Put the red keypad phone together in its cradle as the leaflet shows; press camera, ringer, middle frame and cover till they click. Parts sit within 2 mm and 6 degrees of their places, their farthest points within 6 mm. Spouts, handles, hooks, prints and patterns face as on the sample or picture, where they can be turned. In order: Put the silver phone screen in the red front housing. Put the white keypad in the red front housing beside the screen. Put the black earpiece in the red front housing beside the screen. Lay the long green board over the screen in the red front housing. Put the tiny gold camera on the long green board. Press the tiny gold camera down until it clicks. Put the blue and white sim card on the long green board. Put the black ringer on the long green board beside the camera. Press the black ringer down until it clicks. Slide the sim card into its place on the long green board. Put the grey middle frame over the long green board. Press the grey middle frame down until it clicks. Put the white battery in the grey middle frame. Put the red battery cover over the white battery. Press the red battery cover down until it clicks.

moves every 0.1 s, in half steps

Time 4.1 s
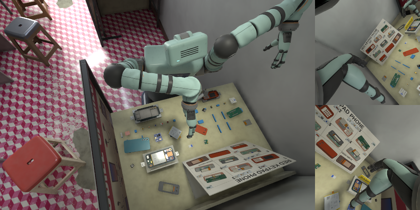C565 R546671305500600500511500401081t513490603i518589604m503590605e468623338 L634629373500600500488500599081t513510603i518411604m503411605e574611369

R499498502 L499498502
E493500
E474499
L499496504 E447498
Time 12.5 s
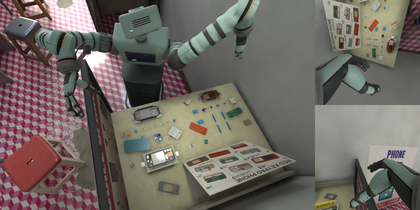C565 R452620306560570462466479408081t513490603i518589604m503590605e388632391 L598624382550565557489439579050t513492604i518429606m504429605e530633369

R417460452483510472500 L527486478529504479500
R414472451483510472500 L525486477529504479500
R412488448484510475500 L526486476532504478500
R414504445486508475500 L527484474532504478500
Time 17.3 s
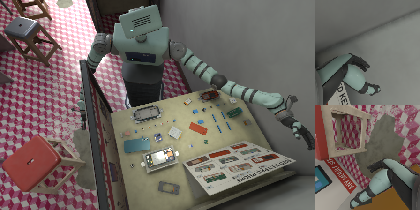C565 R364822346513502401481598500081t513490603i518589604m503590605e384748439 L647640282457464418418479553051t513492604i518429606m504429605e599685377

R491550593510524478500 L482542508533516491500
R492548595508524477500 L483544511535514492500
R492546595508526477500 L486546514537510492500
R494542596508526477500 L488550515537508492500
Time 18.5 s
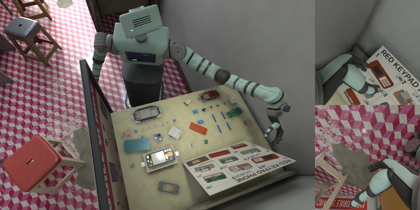C565 R361846403463520409532594507081t513490603i518589604m503590605e397751465 L643676291447534422418455536051t513492604i518429606m504429605e607686386

R499500502
hold
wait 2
R500496500 L497494503
L494492504
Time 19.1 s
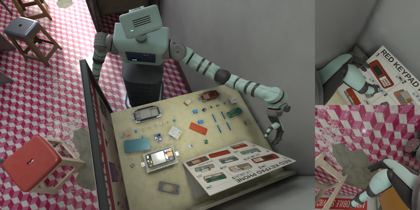C565 R361846403463520409532594507081t513490603i518589604m503590605e397751466 L643675291447534423419455536051t513492604i518429606m504429605e607686386

hold
hold
hold
R501506537499512491500 L503520516517498495500
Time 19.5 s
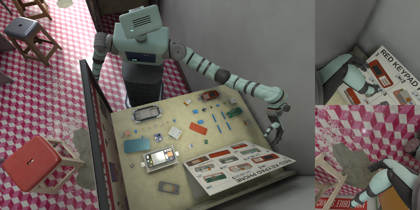C565 R361846403462520410533594507081t513490603i518589604m503590605e397751466 L643676292447536423418455535051t513492604i518429606m504429605e607686386

R504512570500526483500 L508544531531496490500
R505512579499530480500 L511550538536494490500
R505510572497528480500 L513550539536492490500
R503508555497522484500 L513548539535492487500
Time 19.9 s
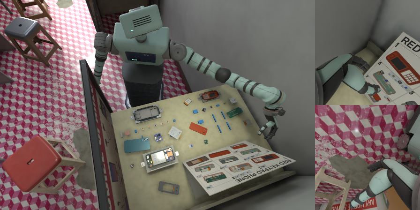C565 R361849420447526419547588497081t513490603i518589604m503590605e401750471 L646689300455559433413454518051t513492604i518429606m504429605e609687389

R502504535499516491500 L515544540535492487500
R502500518 L516542542535490487500
L517540545533488485500
L519536547533488485500
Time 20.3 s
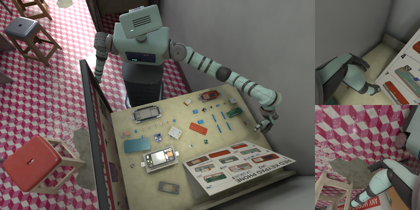C565 R362849423444527422549587495081t513490603i518589604m503590605e402749473 L651699310467579448408461500051t513492604i518429606m504429605e610687392

L519532547533488485500
L521530546532488484500
L523528547530488481500
L521524548530488481500
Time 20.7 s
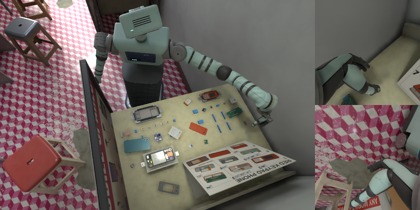C565 R362849423444527422549587495081t513490603i518589604m503590605e402749473 L656706319481591464405474485051t513492604i518429606m504429605e612688395

L521520548528488481500
L521516548529488479500
L519512546527488480500
L515508535521490484500
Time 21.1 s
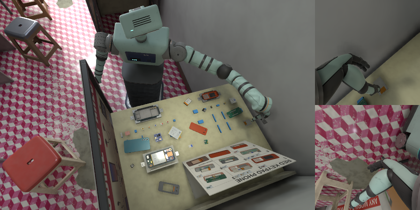C565 R362849423444527422549587495081t513490603i518589604m503590605e402749473 L662711331499599485404495471051t513492604i518429606m504429605e613688398

L510504525515494488500
L503498514
hold
L497496503500500500500
hold
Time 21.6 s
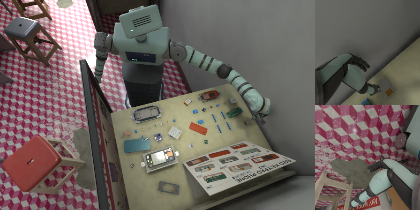C565 R362849423444527422549587495081t513490603i518589604m503590605e402749473 L663712333503599490405500470051t513492604i518429606m504429605e613688398

L497498501
L488504498
L476510495
L465516491
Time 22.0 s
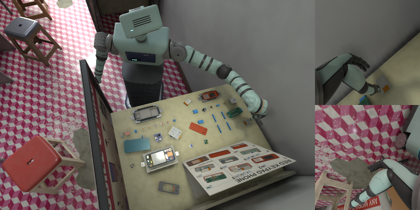C565 R362849423444527422549587495081t513490603i518589604m503590605e402749473 L660714332503599490405500470051t513492604i518429606m504429605e613690399

L459522489
L467518492
L478510496
L487502500
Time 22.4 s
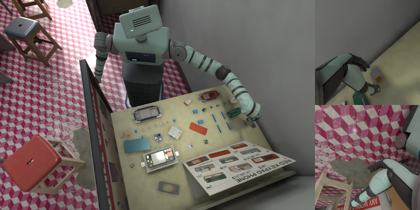C565 R362849423444527422549587495081t513490603i518589604m503590605e402749473 L654718330503599490405500470051t513492604i518429606m504429605e613693398

hold
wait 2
Lt500502500i500497500m500504499
Lt500507501i498492501m500516491
Lt500514500i496486499m501531475
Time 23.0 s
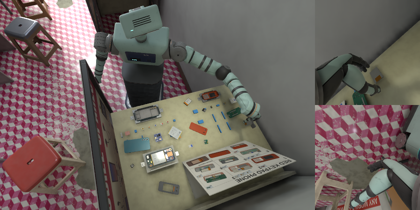C565 R362849423444527422549587495081t513490603i518589604m503590605e402749473 L653718330503599490405500470052t513495605i517425606m504435603e613693398

Lt500515499i496486498m501529463
Lt500511498m502517468
Lm501505481
hold
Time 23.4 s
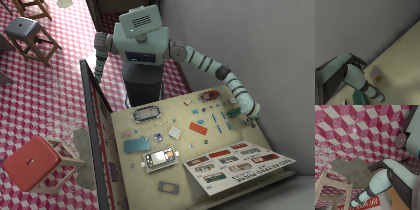C565 R362849423444527422549587495081t513490603i518589604m503590605e402749473 L653718330503599490405500470060t513510604i513411604m505463565e613693398

hold
L507500505t500498501i499502501
L518506509t500493501i499508501
L531514514t500490498i499511497
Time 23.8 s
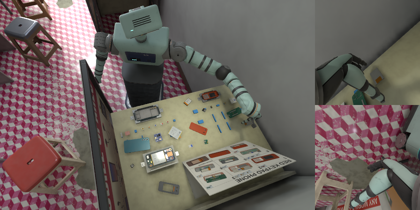C565 R362849423444527422549587495081t513490603i518589604m503590605e402749473 L656719331503599490405500470057t513509604i513414605m505464563e613693399

L539520515t500488494i500512492
L532520512i500508491
L520518510t501496495i500503494
L509514505t497502492i500502495
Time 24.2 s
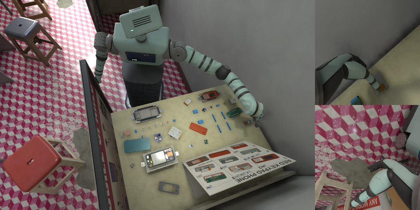C565 R362849423444527422549587495081t513490603i518589604m503590605e402749473 L663724333503599490405499470033t514491605i513427596m505464563e614694400

L501508503
L499502504t499504492
Lt499500496i500501499
Lt500497500i501504500m500500499
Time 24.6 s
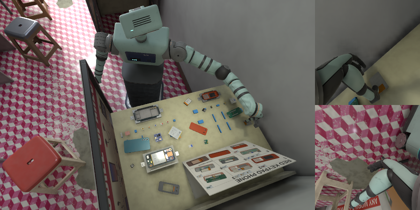C565 R362849423444527422549587495081t513490603i518589604m503590605e402749473 L663726333503599490405500470036t513494596i513429593m505464563e614694400

Lt500499498i500500501
Lt500499500i500502500
Lt500495499i500504499m500500498
Lt500492500i501508498m500500497
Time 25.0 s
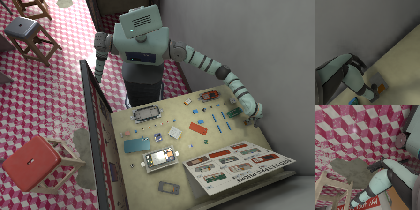C565 R362849423444527422549587495081t513490603i518589604m503590605e402749473 L663726333503599490405500470029t513490595i513433593m505464561e614694400

L497488501
L497482501t500504498i500494501m500500502
L499478504i499492501
L499476504
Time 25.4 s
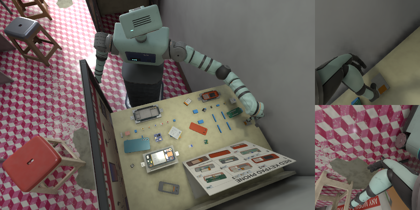C565 R362849423444527422549587495081t513490603i518589604m503590605e402749473 L663723333503599490405500470031t513491593i513430593m505464562e614693400

L499478502
L499484502
L497490501
hold
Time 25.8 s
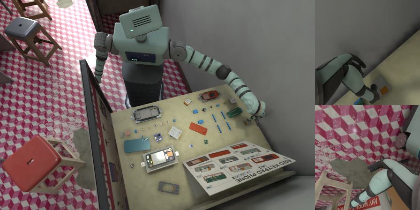C565 R362849423444527422549587495081t513490603i518589604m503590605e402749473 L663721333503599490405500470034t513493593i513429593m505464562e614692400

hold
L499496504
hold
L494502500
L490512498
L488518498
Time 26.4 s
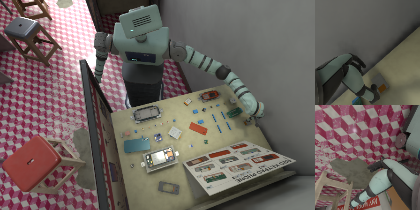C565 R362849423444527422549587495081t513490603i518589604m503590605e402749473 L662723333503599490405500470034t513493593i513429593m505464562e614693400

L490520498
L494514500
L497508501
hold
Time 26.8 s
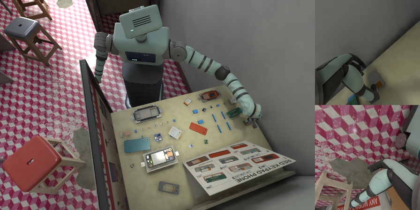C565 R362849423444527422549587495081t513490603i518589604m503590605e402749473 L661727332503599490405500470034t513493593i513429593m505464562e613695400

hold
hold
L497508503
L496518505
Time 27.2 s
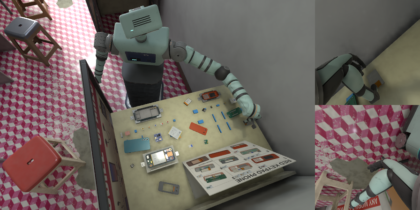C565 R362849423444527422549587495081t513490603i518589604m503590605e402749473 L661728332503599490405500470034t513493593i513429593m505464562e613696400

L496524505500498500500
L497526503
L497518501
L497508501t500498498i500502498
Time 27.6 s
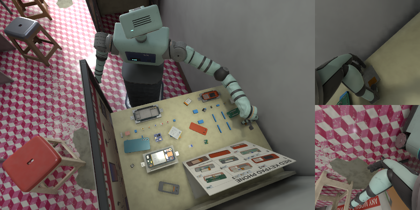C565 R362849423444527422549587495081t513490603i518589604m503590605e402749473 L661734332503599490405500469034t513493593i513429593m505464562e613698401

L497504503t500497499i500502500
L499502504t500495499i500504499m500500498
Lt499499499i500500499m500500501
L499500502i500499500
Lt500498499i500502499m500499500
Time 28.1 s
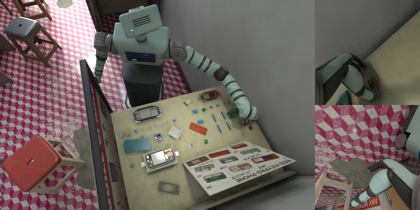C565 R362849423444527422549587495081t513490603i518589604m503590605e402749473 L660734333503599490405500469029t513490591i513432591m505464562e613699401

Lt500495499i500505499m500500497
hold
Lt500496500i500504500m500500497
Lm500500497
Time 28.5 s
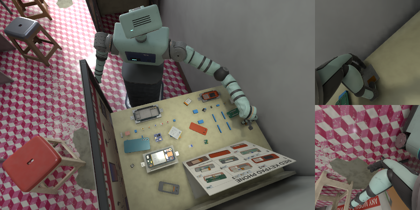C565 R362849423444527422549587495081t513490603i518589604m503590605e402749473 L660734333503599490405500469026t513487590i513433591m505463560e613699401

hold
Lm500500497
hold
L499494502
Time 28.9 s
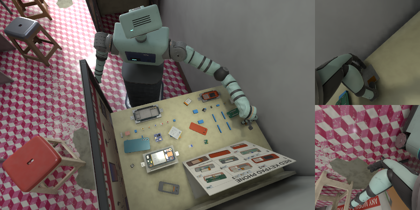C565 R362849423444527422549587495081t513490603i518589604m503590605e402749473 L660734333503599490405500469027t513488591i513434591m505463556e613699401

L499488502m500499498
L499476502
L497466501
L497458501
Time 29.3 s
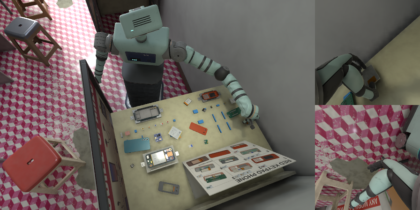C565 R362849423444527422549587495081t513490603i518589604m503590605e402749473 L660731332503599490405500469027t513488591i513434592m505462554e613697400

L499456504
L499466504
L499476502
hold
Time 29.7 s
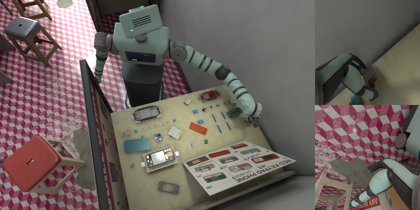C565 R362849423444527422549587495081t513490603i518589604m503590605e402749473 L661723332503599490405500469027t513488591i513434592m505462554e614694400

hold
hold
L488500504500502500500
L478504507500506500500
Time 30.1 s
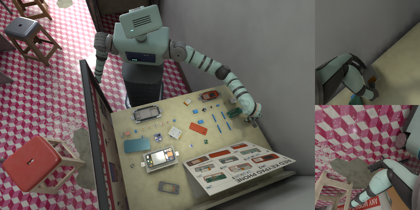C565 R362849423444527422549587495081t513490603i518589604m503590605e402749473 L659724333503599490405500470027t513488591i513434592m505462554e614694400

L476504508500508500500
L480502508500506500500
L488500504
hold
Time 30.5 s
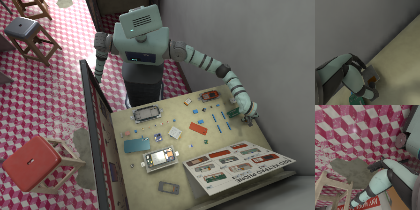C565 R362849423444527422549587495081t513490603i518589604m503590605e402749473 L656725334503599490404500473027t513488591i513434592m505462554e615695404

hold
hold
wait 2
R500496500498500499500 L499490502e499490502
R499484497e501488496 L499476504498500499500e499476502
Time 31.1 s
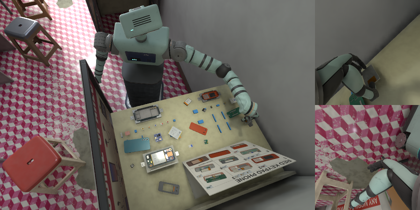C565 R362849423444527422549587494081t513490603i518589604m503590605e402749473 L656725333503599490404500473027t513488591i513434592m505462554e615694404

R500466496e503472499 L499460504t501496499i501505499e497464503
R499454497498502499500e501460503 L498448506498500499500e492458499
R498446499e500454511 L498442506e491458497
R499450502500500500500e500456511 L499448504e489462494
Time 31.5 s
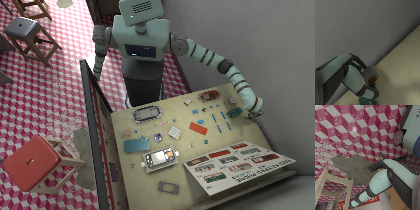C565 R361838422443526422549587493081t513490603i518589604m503590605e402741475 L656713334503599489404500473027t514487591i513434592m505462554e614685404

R500456500e501460503 L498456499e488466493
R500462500e501462496 L498462499e488468493
R499462502e501462496 L497460501e487468495
R499460502e501462498 L499458502e487468495
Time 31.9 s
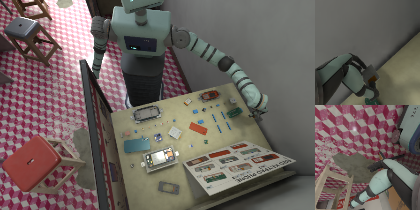C565 R362829422443526422549587493081t513490603i518589604m503590605e403732475 L656704334503599489404500473027t514487591i513434592m505462554e612677403

R499460504e500462500 L497460501e486468492
R500464504e501462498 L497464501e484472492
R500470504502500501500e501466487 L497470501e480476490
R499480504e501474475 L498482499502500501500e480484490
